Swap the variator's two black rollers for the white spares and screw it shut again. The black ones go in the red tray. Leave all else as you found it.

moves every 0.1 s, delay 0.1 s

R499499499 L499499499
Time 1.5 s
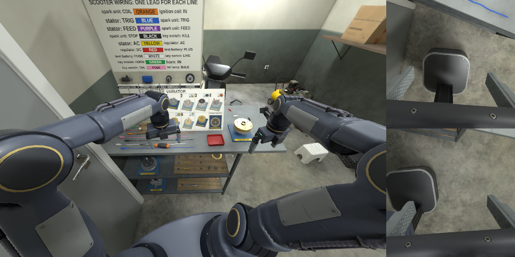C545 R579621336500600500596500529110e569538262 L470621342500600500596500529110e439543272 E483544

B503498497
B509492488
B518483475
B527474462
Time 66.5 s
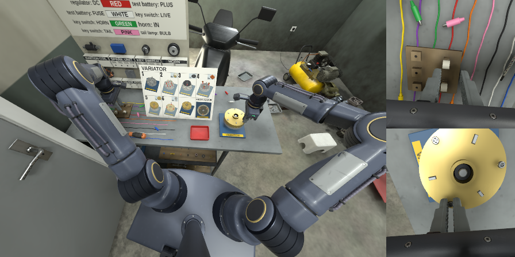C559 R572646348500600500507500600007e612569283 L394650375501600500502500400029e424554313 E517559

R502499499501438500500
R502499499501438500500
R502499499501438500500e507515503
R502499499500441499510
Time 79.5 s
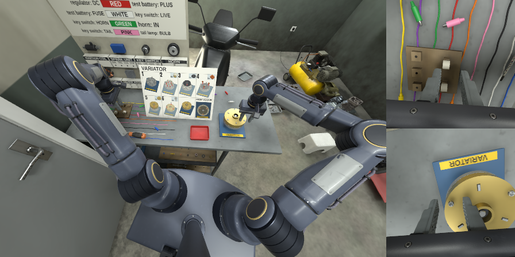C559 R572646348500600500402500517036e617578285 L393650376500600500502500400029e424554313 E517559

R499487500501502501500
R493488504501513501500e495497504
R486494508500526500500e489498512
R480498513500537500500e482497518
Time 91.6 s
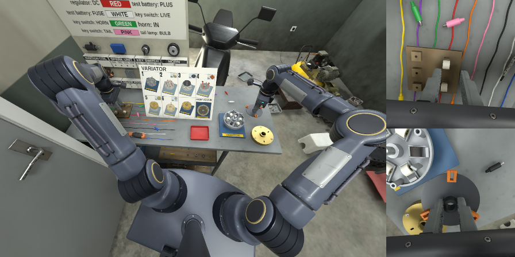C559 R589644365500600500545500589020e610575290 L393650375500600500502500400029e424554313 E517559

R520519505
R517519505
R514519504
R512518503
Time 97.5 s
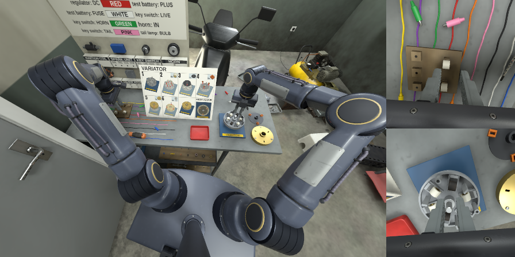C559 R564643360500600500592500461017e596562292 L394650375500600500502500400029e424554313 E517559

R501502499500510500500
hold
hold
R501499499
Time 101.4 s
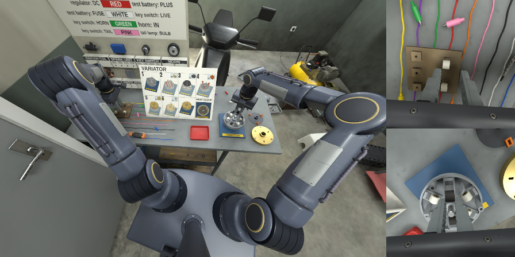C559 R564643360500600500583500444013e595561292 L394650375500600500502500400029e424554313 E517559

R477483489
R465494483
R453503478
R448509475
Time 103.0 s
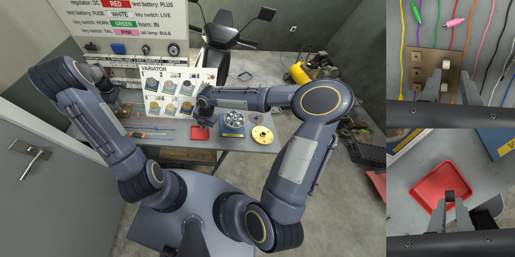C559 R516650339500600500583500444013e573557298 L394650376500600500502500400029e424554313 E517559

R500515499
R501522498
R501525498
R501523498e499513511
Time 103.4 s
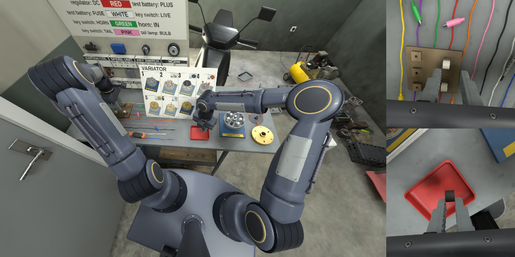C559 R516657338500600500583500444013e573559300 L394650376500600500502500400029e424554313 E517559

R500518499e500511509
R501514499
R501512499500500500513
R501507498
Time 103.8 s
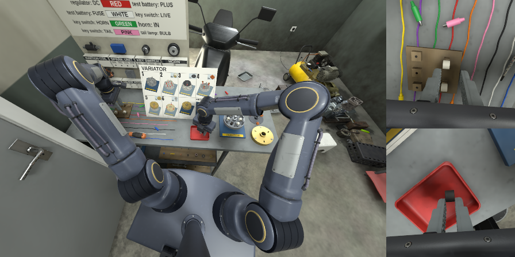C559 R516665338500600500583500444013e572563303 L394650376500600500502500400029e424554313 E517559

R500502499
hold
hold
hold
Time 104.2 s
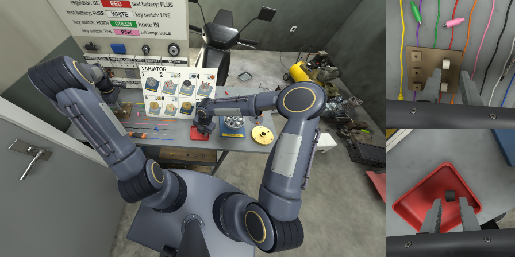C559 R516667338500600500583500444026e571564304 L394650375500600500502500400029e424554313 E517559

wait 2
R501491499
R501482499
R501475499
R501473499
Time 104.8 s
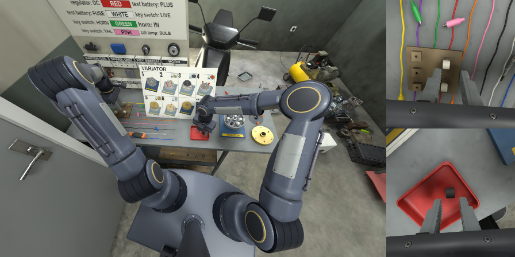C559 R516662338500600500583500444026e572562303 L394650375501600500502500400029e424554313 E517559

R500471499
R500471499
R501471499
R502473499500500501497e506493492
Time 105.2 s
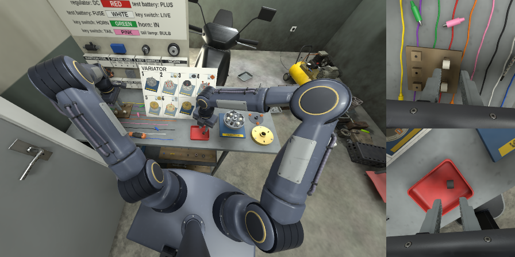C559 R516650339500600500583500444026e573557298 L394650376501600500502500400029e424554313 E517559

R507480500e508496494
R515487503e510498494
R524494506e513499494
R532497508500501500497e517501494
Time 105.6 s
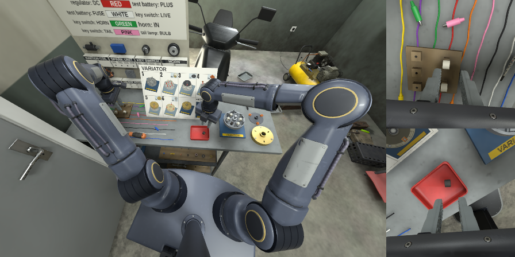C559 R520643340499600500583500445023e577554295 L394650376501600500502500400029e424554313 E517559

R536499509e519502494
R536500509500500499497
R537500510
R536500509
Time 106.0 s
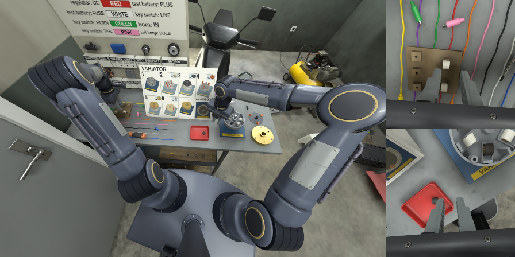C559 R534643344500600500583500444017e584555291 L394650376501600500502500400029e424554313 E517559

R536499509
R536499509
R536499509
R533500508
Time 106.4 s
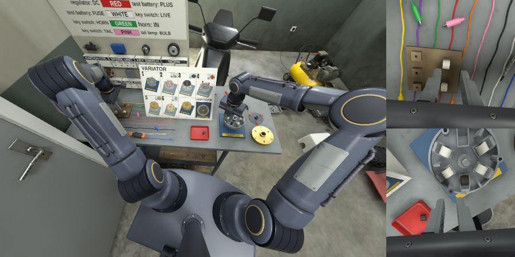C559 R549643348500600500583500444017e590555289 L394650376501600500502500400029e424554313 E517559

R524503506
R515505504e509506501
R507504501
hold
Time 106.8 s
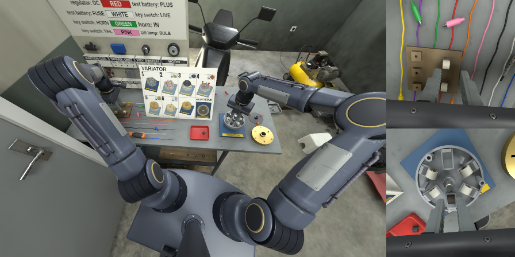C559 R558644351500600500583500444017e595557287 L394651376500600500502500400029e424554313 E517559

hold
hold
R500500499
R500502499
R500504499
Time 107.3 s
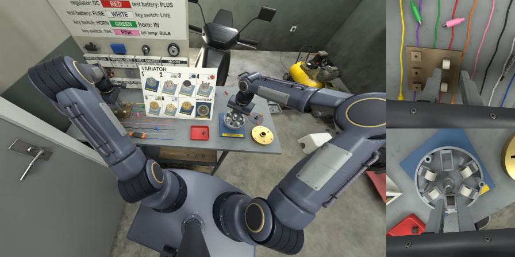C559 R558645351500600500583500444017e595558288 L394651376501600500502500400029e424554313 E517559

R500504498
R501505498
R501505499
R501505499
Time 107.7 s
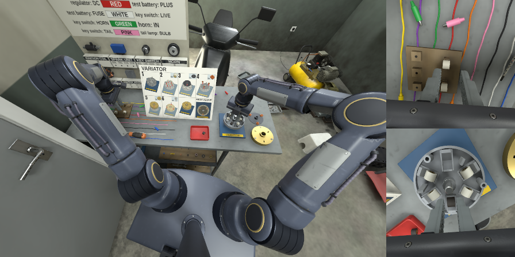C559 R558646351500600500583500444017e595558288 L394651376501600500502500400029e424554313 E517559

R500505499
R500505498
R501505499
R501505499
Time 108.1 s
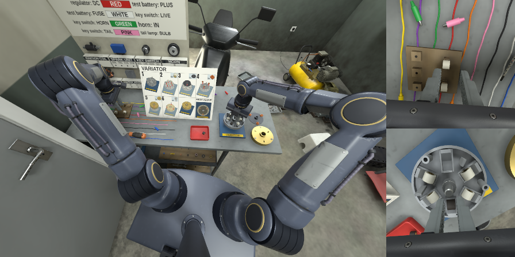C559 R558649351500600500583500444017e595559289 L394651376500600500502500400029e424554313 E517559

R501505499
R500505499
R501505499
R501503499
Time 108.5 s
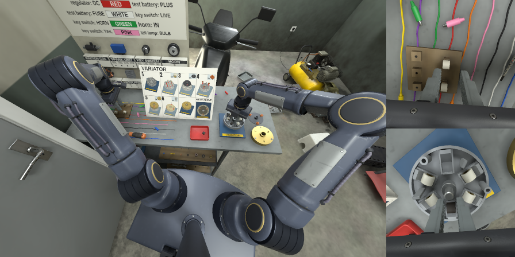C559 R558652351500600500583500444017e595560290 L394651376500600500502500400029e424554313 E517559

R501501499
hold
R500500498500500501497
hold
R501499499
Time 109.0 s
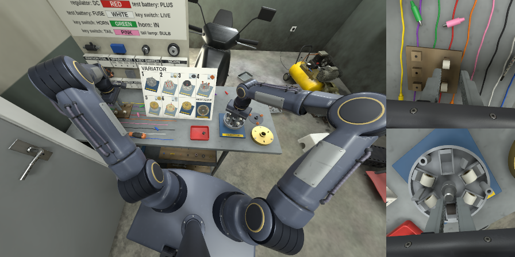C559 R558652351500600500583500444017e595560290 L394651376501600500502500400029e424554313 E517559

hold
R501499499501500500497
hold
R500500499500500500497
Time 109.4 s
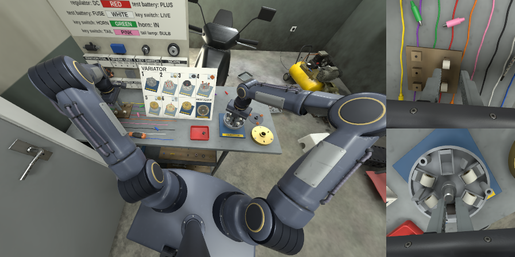C559 R558652351499600500583501444013e596560290 L394651376501600500502500400029e424554313 E517559

R500500499500500500497
R500500499500500500497
R501500498500500500497
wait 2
R501491499500500500497
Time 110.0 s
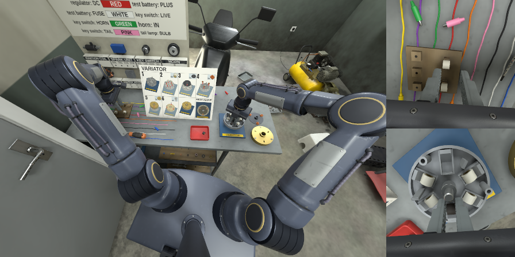C559 R558652351500600500583500444013e595560290 L394651376501600500502500400029e424554313 E517559

R501482499
R500474499
R498471498
R493473498
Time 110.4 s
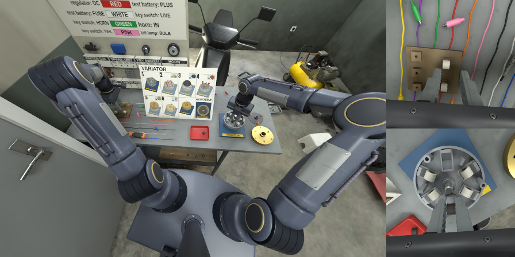C559 R558645351500600500583500444013e595558288 L394651376500600500502500400029e424554313 E517559

R485478497
R471489495e489499506
R459501493
R449510491
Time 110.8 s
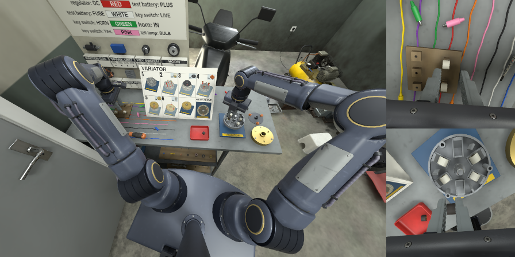C559 R549638350500600500583500444013e592555287 L394650376500600500502500400029e424554314 E517559

R444514490
R443517490
R443519490e468510523
R449517491e470511521
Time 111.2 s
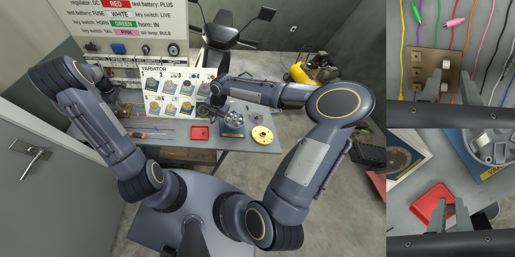C559 R526644346500600500583500444013e580556295 L394650376500600500502500400029e424554313 E517559

R457515492e472510517
R469510494e478508511
R480506496
R491503497
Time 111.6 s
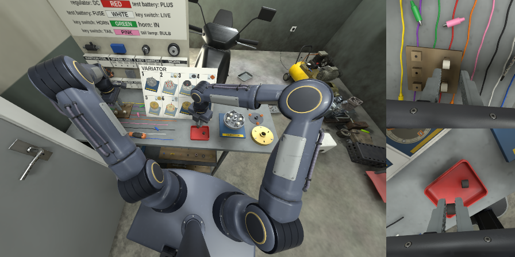C559 R509650344500600500583500444013e569560302 L394651375501600500502500400029e424554313 E517559

hold
R501500499
hold
R500500499
R500506499
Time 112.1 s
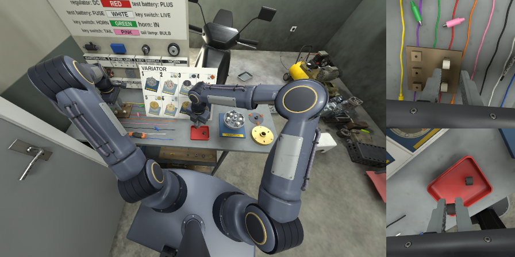C559 R508651343500600500583500444013e567561302 L394650376500600500502500400029e424554313 E517559

R501514499
R501522499
R501525499
R500523499
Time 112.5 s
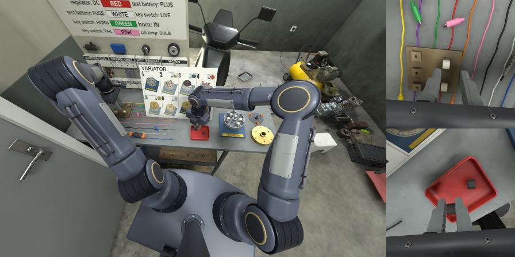C559 R508656344500600500583500444013e566563304 L394650376500600500502500400029e424554313 E517559

R501518499
R500514499
R501512499501500500513
hold
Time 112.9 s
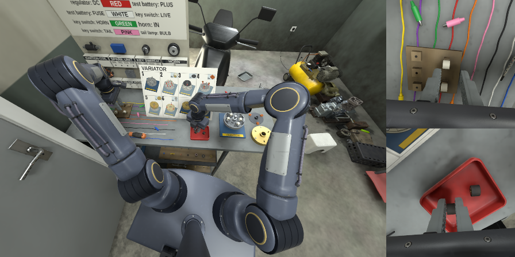C559 R508664344500600500583500444013e565566307 L394650375500600500502500400029e424554313 E517559

R501502498500500500500
R500499498
hold
R500499499
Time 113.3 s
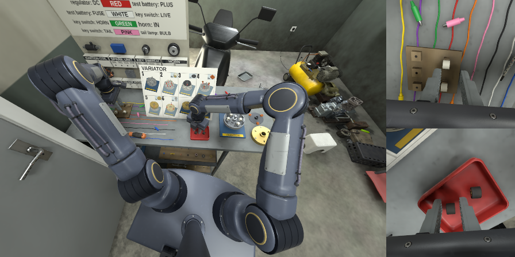C559 R508666343500600500583500444026e564567307 L394650375500600500502500400029e424554313 E517559

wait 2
R501490499e504499499 L502505500
R501479499 L503512502
R504467499 L503518503500501500500
R508460499500501500508 L503521504
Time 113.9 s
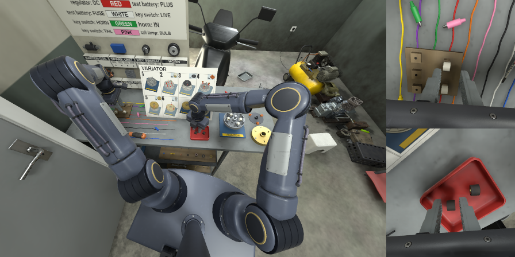C559 R508663343500600500583500444026e566566306 L394653376501600500502500400029e424555314 E517559

R523464500500504500500 L502519502
R539473500500506500500 L502515501
R554479500500508500500e536487479 L502512500
R561484500500509500500e538490477 L501510499500501501497
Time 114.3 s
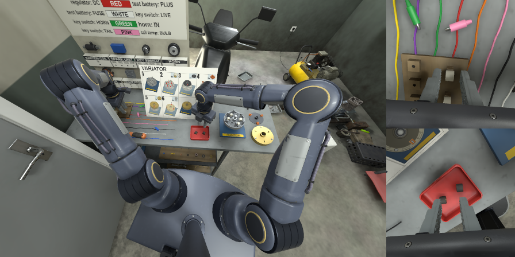C559 R517649344500600500580500440033e573558298 L395661377501600500501500400029e423559318 E517559

R566487501500510500500e537491474 L500506498
R566489501500510500500e532492474
R566491501500510500500e529494475 L500499499501500500497
R566494500499510499500e526497477
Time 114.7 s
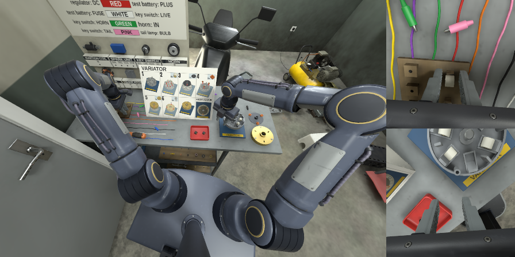C559 R543643345499600501571501430034e588553288 L395664377500600500500500400026e422560319 E517559

R567496500499510499500 L501499499500499500497
R568496501500510500500
R567496501500510500500 L501498499500500500497
R566497501500510500500 L500499499
